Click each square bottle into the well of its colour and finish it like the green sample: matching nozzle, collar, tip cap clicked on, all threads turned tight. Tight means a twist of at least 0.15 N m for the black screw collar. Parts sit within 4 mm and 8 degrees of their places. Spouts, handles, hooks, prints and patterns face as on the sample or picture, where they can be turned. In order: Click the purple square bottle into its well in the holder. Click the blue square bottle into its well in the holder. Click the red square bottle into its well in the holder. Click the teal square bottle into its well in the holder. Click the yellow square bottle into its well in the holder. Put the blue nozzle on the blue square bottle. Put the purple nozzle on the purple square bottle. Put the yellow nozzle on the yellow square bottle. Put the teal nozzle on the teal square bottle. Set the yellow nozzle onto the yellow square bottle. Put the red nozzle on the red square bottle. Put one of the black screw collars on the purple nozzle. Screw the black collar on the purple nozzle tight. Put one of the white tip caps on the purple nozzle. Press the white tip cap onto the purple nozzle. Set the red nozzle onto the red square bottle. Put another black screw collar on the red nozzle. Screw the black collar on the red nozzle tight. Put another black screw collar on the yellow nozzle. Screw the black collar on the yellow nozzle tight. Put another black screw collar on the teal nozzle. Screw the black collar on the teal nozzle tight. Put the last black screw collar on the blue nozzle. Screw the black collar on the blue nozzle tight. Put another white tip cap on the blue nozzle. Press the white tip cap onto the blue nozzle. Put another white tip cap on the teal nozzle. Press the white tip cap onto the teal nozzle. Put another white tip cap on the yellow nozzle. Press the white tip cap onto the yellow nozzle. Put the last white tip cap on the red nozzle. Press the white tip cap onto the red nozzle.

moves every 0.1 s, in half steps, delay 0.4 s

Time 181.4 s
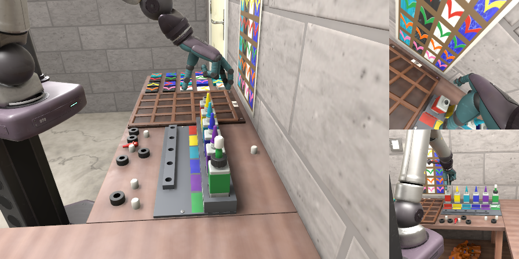C528 R509558425500600500600500504096t515489623i523603625m506604625r490540566l479539560e406461424

R374556469500510500500t500506500i500488500m500489500
R382558471500508502500t500504500i500495500m500495500
R396554474500506502500t500503500i500496500m500497500
R409550477500506502500m500499500
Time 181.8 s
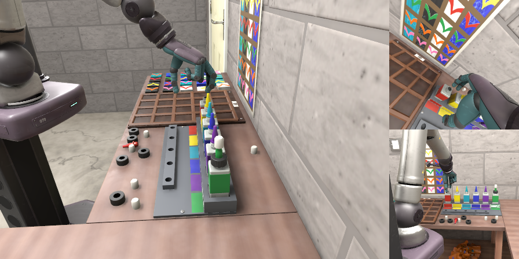C528 R496560423501600499600499501066t515507624i524589625m506587625r490540566l479539560e396458425

R417550479500506500500t500501500m500498500
R421552480500506500500t500506499i500496499m500496499r500500498l500500498
R425554480500506500500t500501500i500499500m500499500r499500500l499500500
R435554482i500501500m500501500r500500501l500500501
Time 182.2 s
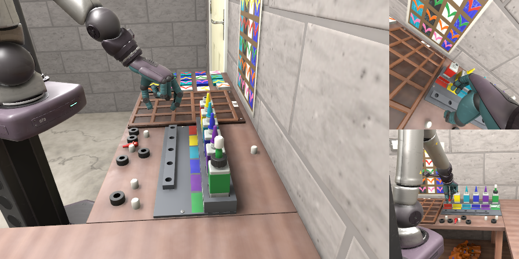C528 R476570418500600500600500496048t515514624i524578625m506578625r490540566l479539560e387456424

R447550487l500500501
R467536492500502500500
hold
hold
